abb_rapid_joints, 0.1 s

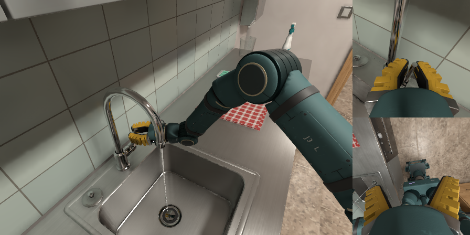R joints -41 27 1 72 -15 94 43, 461 58 1370, 0 0 -100, 0 -100 0, 87. L joints 51 41 -24 94 -126 59 -9, 184 843 1041, -38 92 -12, 91 39 16, 13. Torso joints 178. Camera -178 431 1509, 67 43 -61, 52 -85 -2
T_ROB_R: MoveAbsJ [-40.9,27.2,1.3,72.5,-15.4,93.9,42.9], vmax, fine, tool0;
T_ROB_R: g_MoveTo 87.0;
T_ROB_L: MoveAbsJ [51.4,40.7,-23.9,93.8,-125.6,58.7,-9.0], vmax, fine, tool0;
T_ROB_L: g_MoveTo 13.1;
Set_torso [177.5];

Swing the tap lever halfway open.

T_ROB_L: MoveAbsJ [51.4,40.7,-23.9,93.9,-125.7,58.8,-8.9], vmax, fine, tool0;
T_ROB_L: g_MoveTo 39.2;
